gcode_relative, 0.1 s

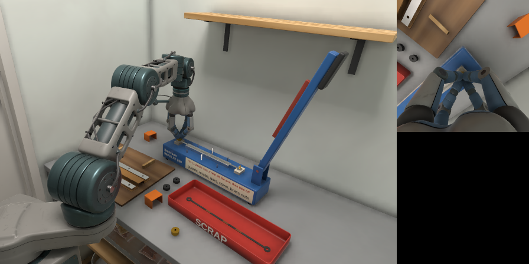R 668 32 107, 0 0 -100, 100 1 0, 4, tips 0 -12 156, 12 0 156, 0 11 156, -12 0 155. Base. Camera -69 -572 587, 74 51 -44, 60 -80 6

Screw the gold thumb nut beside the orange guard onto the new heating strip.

G91 G1 X0.5 Y-0.1 Z-0.1 A-0.1 B0.0 C-11.9 S0.0
M100 (index) -1.0 0.0 -0.5
M100 (middle) 0.0 -1.0 -0.5
M100 (ring) 1.0 0.0 -0.5
